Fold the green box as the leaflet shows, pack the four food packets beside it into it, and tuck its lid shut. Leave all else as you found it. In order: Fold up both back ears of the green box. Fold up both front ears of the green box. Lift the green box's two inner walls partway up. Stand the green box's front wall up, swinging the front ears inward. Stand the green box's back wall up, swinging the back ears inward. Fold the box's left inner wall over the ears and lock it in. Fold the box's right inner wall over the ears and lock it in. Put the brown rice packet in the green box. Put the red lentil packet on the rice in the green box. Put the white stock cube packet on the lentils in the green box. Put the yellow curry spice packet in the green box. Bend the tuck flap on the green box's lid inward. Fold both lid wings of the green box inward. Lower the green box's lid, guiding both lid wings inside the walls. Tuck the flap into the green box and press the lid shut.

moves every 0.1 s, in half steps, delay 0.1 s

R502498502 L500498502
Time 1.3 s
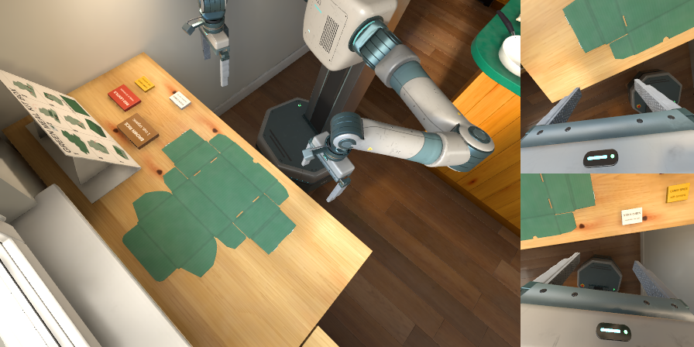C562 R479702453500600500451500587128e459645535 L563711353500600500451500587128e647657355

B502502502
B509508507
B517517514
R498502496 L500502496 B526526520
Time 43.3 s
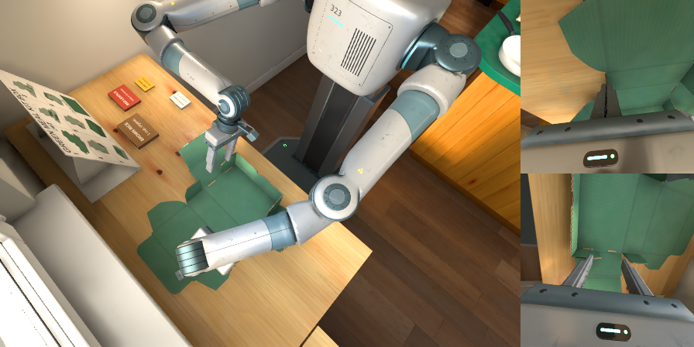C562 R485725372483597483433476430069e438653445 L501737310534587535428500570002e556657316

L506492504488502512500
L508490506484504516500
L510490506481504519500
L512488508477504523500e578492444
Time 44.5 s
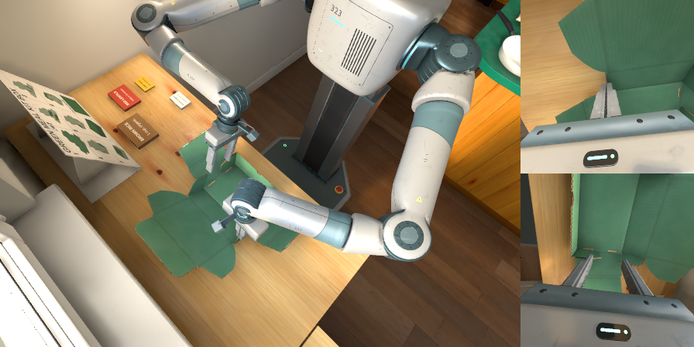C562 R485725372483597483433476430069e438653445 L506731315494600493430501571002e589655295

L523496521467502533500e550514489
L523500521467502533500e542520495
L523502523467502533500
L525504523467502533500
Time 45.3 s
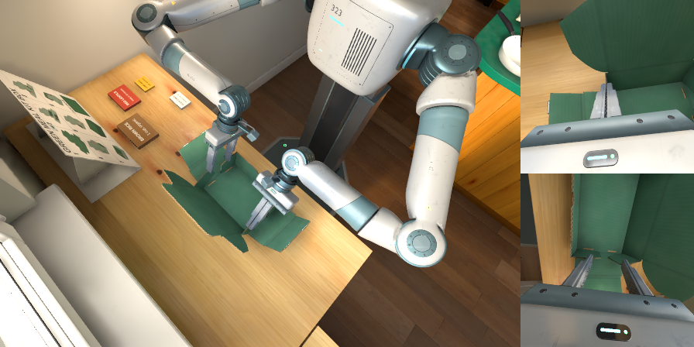C562 R485725372483597483433476430069e438653445 L512729321456579457430500571002e604665294

R502514504500502500500 L523516521469500529500e521558525
R500518504508504490500 L523518519469500529500e519560529
R500524504519506483500 L521520519471500527500e519558529
R500526504525506477500 L518518515481500517500
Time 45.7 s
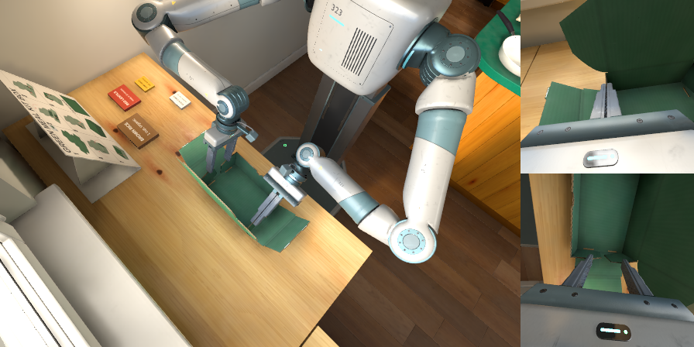C562 R485726372486598485431479430069e438653445 L515730324442558443430500572002e608675298

R502526504525502475500 L512514508492500508500
R506524504521496479500
R508520502514490484500 L506510502502500496526
hold
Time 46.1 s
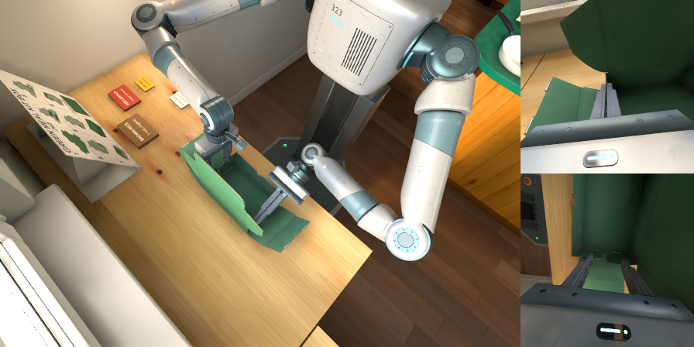C562 R485728371499600499430498429069e439652443 L516731326437549440430500572002e610680301

R506516504
hold
hold
hold
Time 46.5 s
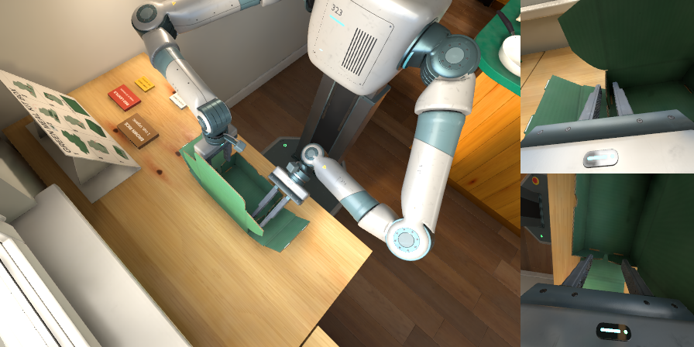C562 R485728371501600501432501427070e439652442 L517732326438551440430500572028e610680301

hold
hold
L498502500
hold
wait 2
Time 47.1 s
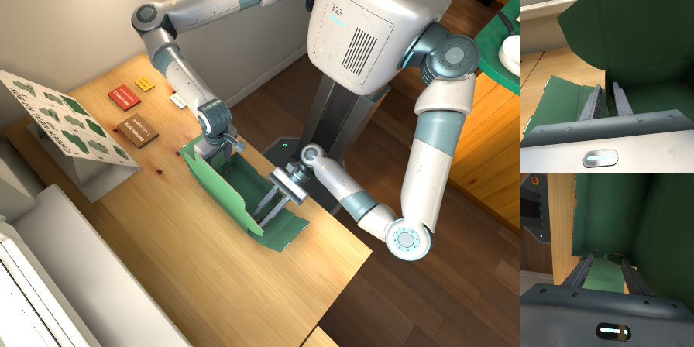C562 R485728371501600500432501427070e439652442 L517732326439552440430500572028e610680301

hold
L508456496504500502500
L518416487510500506500e529454469
L537394463520500513500e575426450
Re502502498 L554404442527502519500e628406444
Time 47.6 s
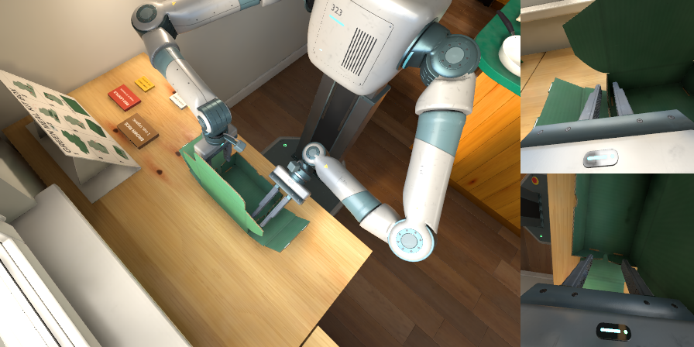C562 R485728371501600500432501427070e439652442 L518727325438552441430498572028e611678299

L570426422533502523500e677398453
L579446410535502525500e705396472
L587466404537502525500e716398496
L591486405537502525496e712404518
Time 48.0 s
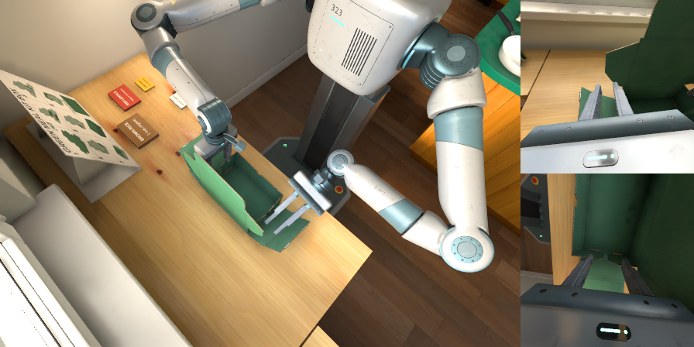C562 R485728371501600500432501427070e439651442 L529713312431554452433475570028e644659291

L593506413537504527500e695416538
L588530427537504525497
L565566470533504523500
L534596513529504519500
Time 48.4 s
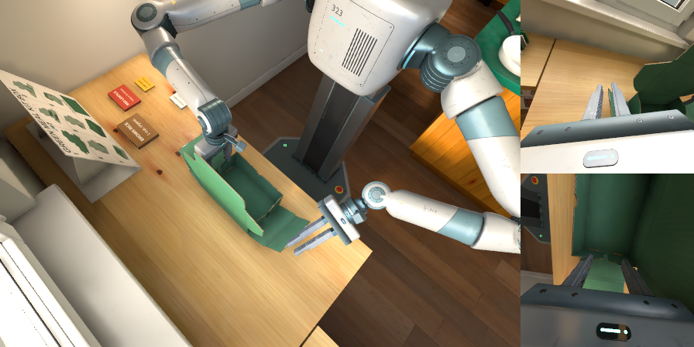C562 R485728371500600500432501427070e439651442 L544715298422552464439452563021e672648298

L493612546520502513500
L464606555
L450560555e438570496
L451508549498498502506e444544492
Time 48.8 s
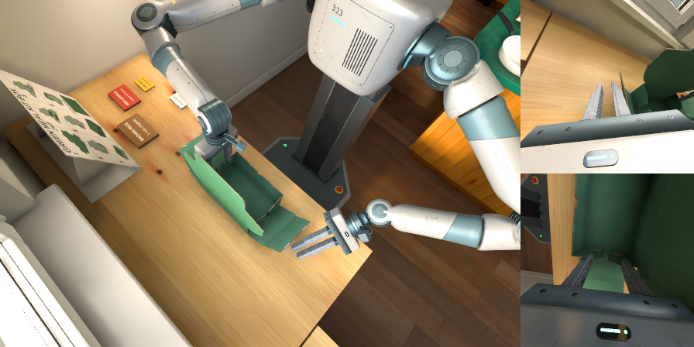C562 R485728371501600500432501427070e439651442 L544730302418550470443441558021e671657300

L455472541498496504500e454526491
L457462539498494508525e458528495
L455468539500494510500e456534497
L449476543500494512516e450542501
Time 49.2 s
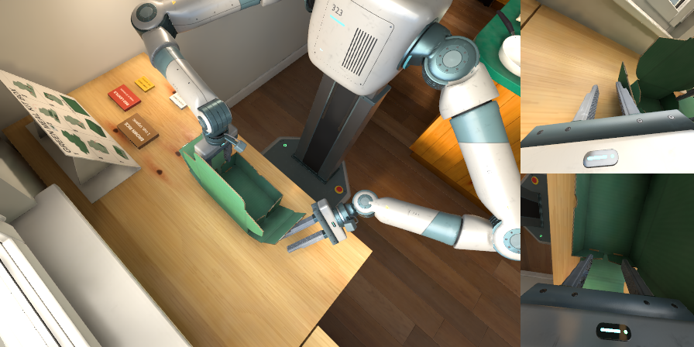C562 R485728371501600500432501427070e439651442 L537730309418548469443440557048e663664299

L443484548502496508500
L438490554500498504504
L432494560496500498500
L430498560492500492490e398546499
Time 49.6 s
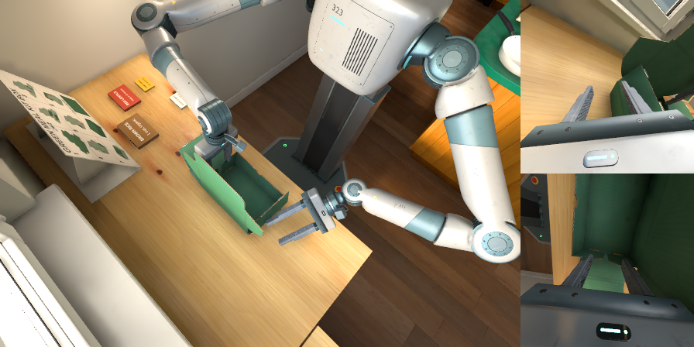C562 R485728371501600500432501427070e439651442 L528726316416544467445437555068e654670299

L438496552490500490500e400536497
L451494543490500490500
L469498529492500492479
hold
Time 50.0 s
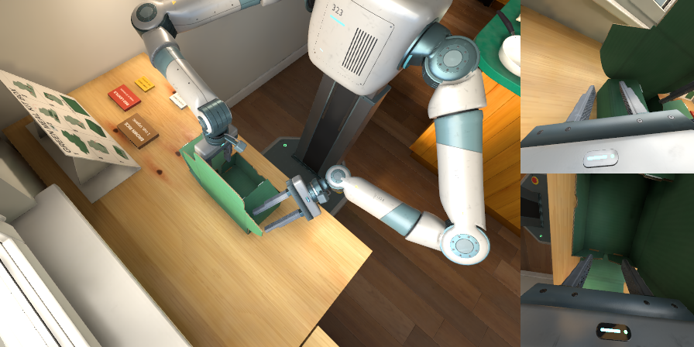C562 R485728371501600500432501427070e439651442 L518725324418545464443442558058e639677299

L496504506
hold
hold
R502518506 L496516502488502486500
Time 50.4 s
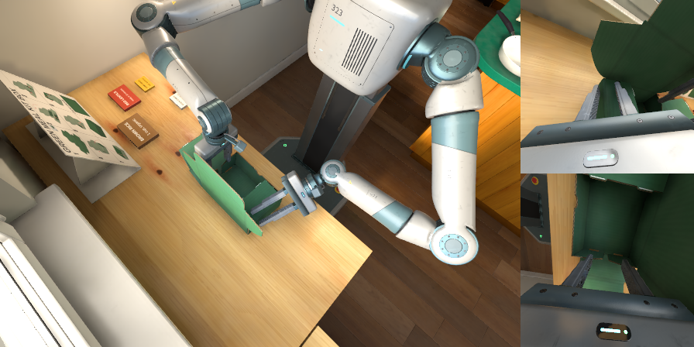C562 R485728371501600500432501427070e439651442 L516725326419546463442444559037e636679299

R502518506502498500492 L490526504477500475504
L484534502467500465500e414508501
R502518506 L482538499465500463507e404510505
L484540496463500461500e404508507
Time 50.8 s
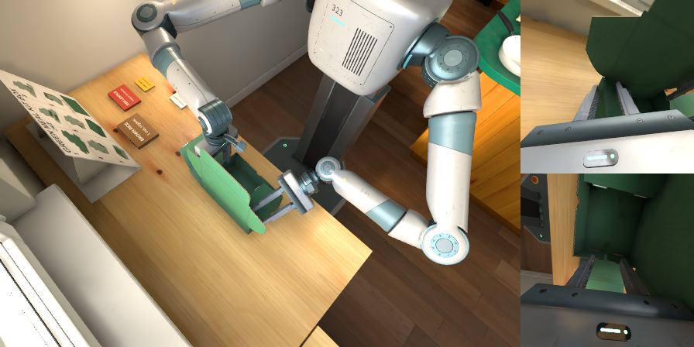C562 R485728371500600501432501426061e439651442 L515728327423550459437456564041e629680300

L486544492463500461497e408512513
L490548490463500461500e411514519
L492548490465498465492e419514522
L496538492475498473500e443512516
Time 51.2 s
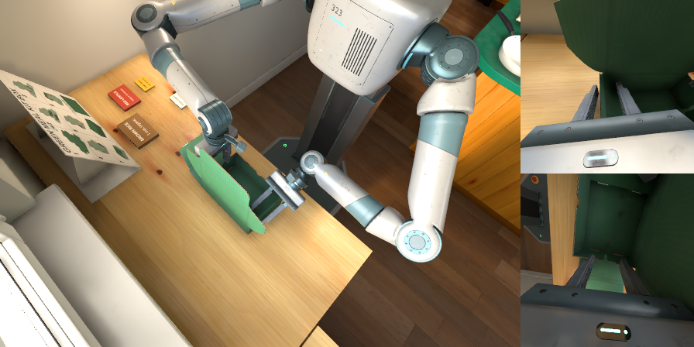C562 R485728371500600501432501426061e439651441 L512735326434555448431484570044e614682301

L500522494484498486488e470506509
L508508492
L510498490498500498490
L510496488500500498487
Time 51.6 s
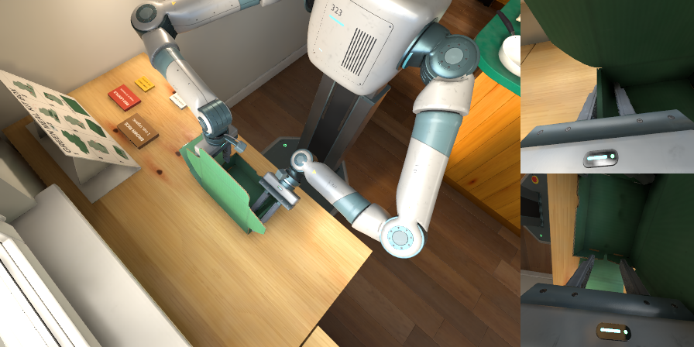C562 R485728371500600501432501426061e439651441 L512739324441556442430500571032e608683303

L510496490
L508496492
hold
hold
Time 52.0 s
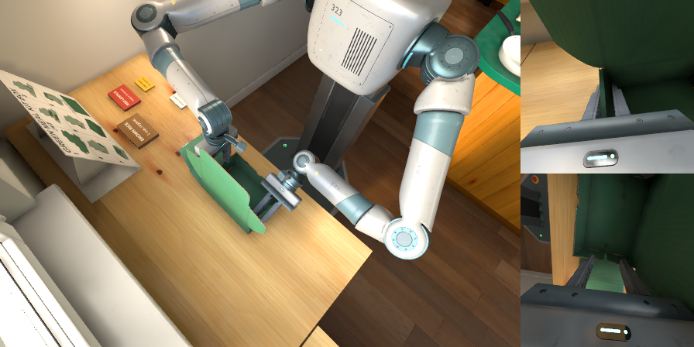C562 R485728371501600500433501426061e439651442 L513739324440556443430499572021e609682302

L504498494498498498490
L504498494498498500490
L500498498498498500493
L500498498498498498493
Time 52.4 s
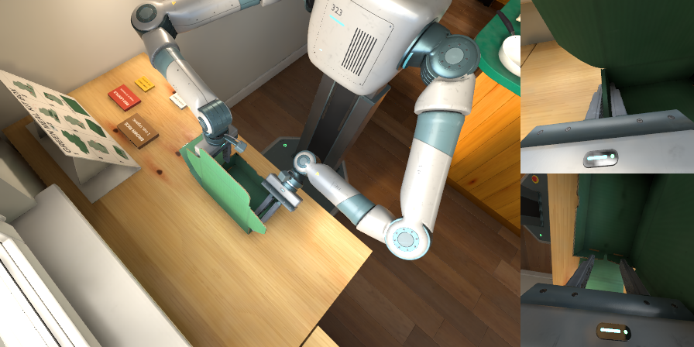C562 R485728371500600501433501426061e439651442 L513739323440556443430499572014e610682302

L498498500498500498495
hold
L498498500500500500500
hold
hold
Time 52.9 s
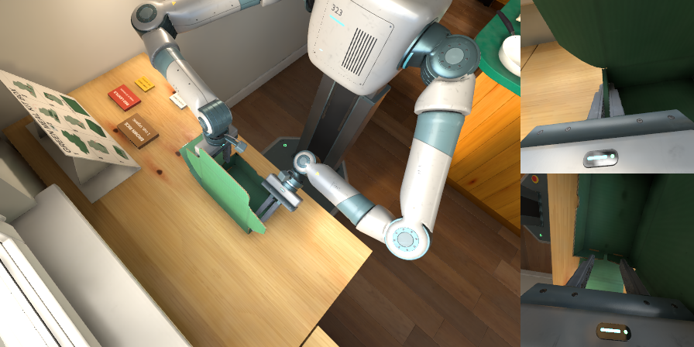C562 R485728371500600501433501426061e439651441 L513738323441556442430500571009e610682302

hold
L498500502500498500507
hold
L498508502
L498524502
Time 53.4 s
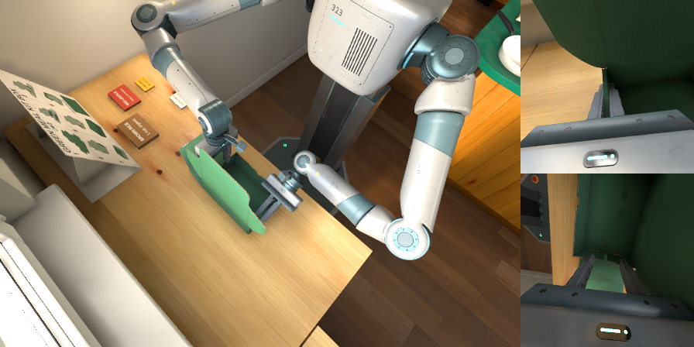C562 R485728371500600501433501426061e439651441 L513738323441556442430500571009e610682302

L498536502
L498548500e500518512
L500544500e498518512
L498538500
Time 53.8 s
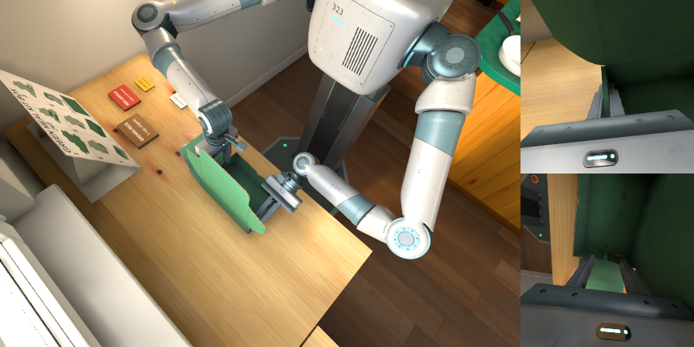C562 R485728371500600500433500426061e439651441 L513741323442558443430500571010e610682302

L498524500498498504500
L498506500498498504500
L498498500498498504500
hold
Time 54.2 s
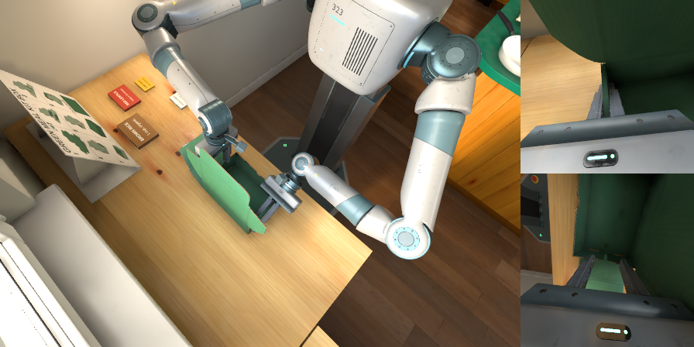C562 R485728371500600501433501426061e439651441 L514742323443561444430500571010e610682302

L498496500
hold
hold
R502492512498506496500
R503470518492514494500
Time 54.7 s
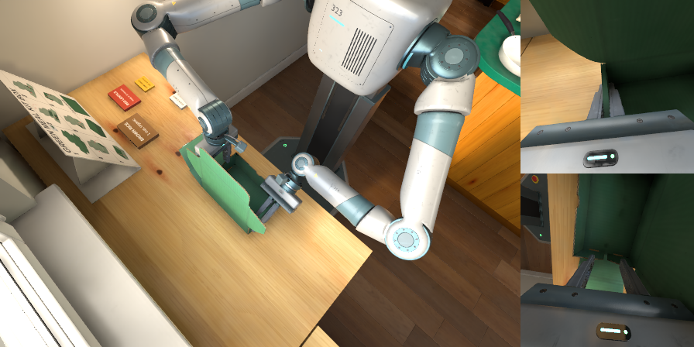C562 R485728371500600501433501426061e439651441 L514742323443561444430500571009e610682302

R499454522486524490500
R493446524480534487497 L500498502
R483450524478538485500
R475458525476540483495
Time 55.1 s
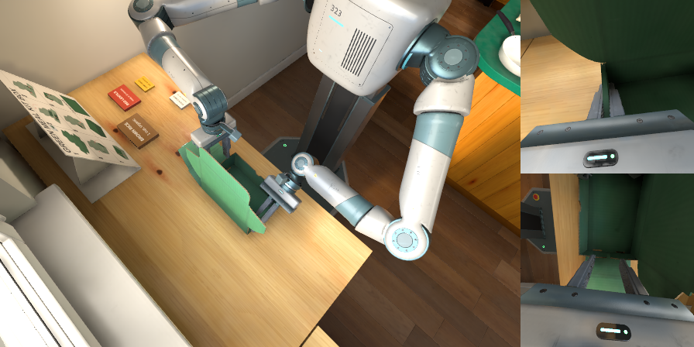C562 R485722374505600492423499436059e436650449 L513741323443560444430500571009e610682302

R467464527476542483500
R463470529476542483495
R459474529476542483500
R457478529476540485496
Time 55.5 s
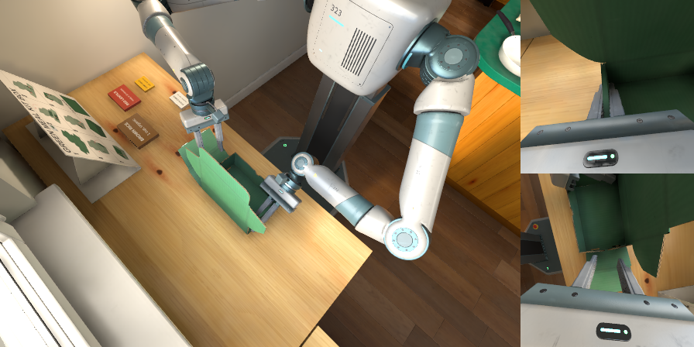C562 R479716378511597477410500456048e434649467 L513741323443560444430500571009e610682302

R457482529476540485500
R457484531474540485495
R459488533474542483500
R459490535474542483495
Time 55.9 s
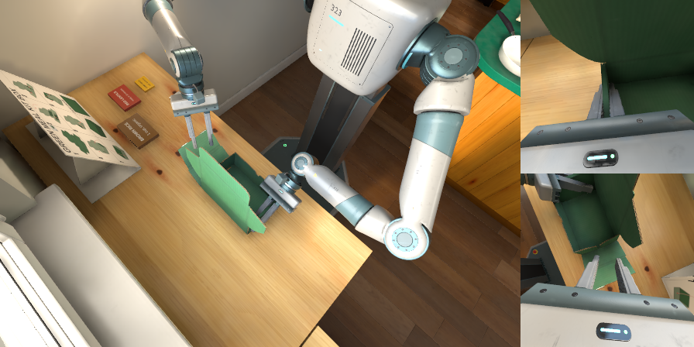C562 R471713384512591460402505480039e435649491 L513742323443560444430500571009e610682302

R459492537476542483500
R459494537476540485495
R461496539476540485500
R463498539476540485495
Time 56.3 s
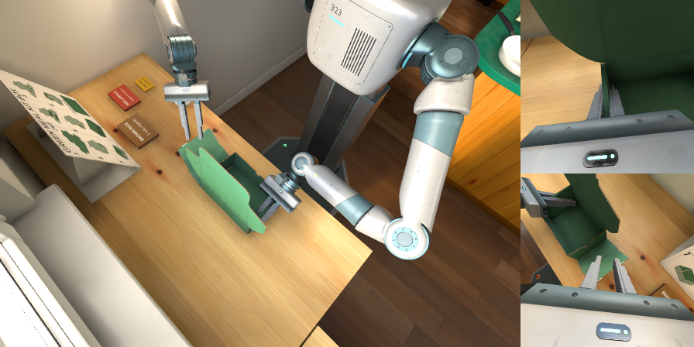C562 R465712389510584447401511500029e438648505 L513742323443560444430500571009e610682302

R463500539474542485500
R463502539474542485496
R465506541474542485500
R465510539476540485500
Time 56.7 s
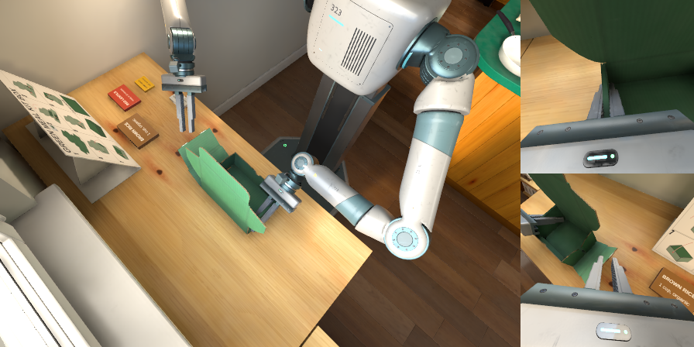C562 R458713395503576435405521521020e443645520 L513742323443560444430500571009e610682302

R469518535476540485500
R473528527476540483500
R486538514476540483500
R498544500476542483500
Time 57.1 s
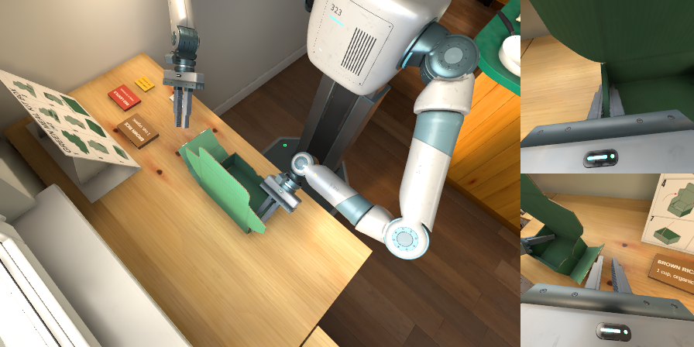C562 R452717401492566425416535540020e450644531 L513742323443560444430500571009e610682302

R508546486474542485500
R513546478474542485500e528596493
R515544474474542485500e534608489 L502500500498500502500
R517546472476542485500
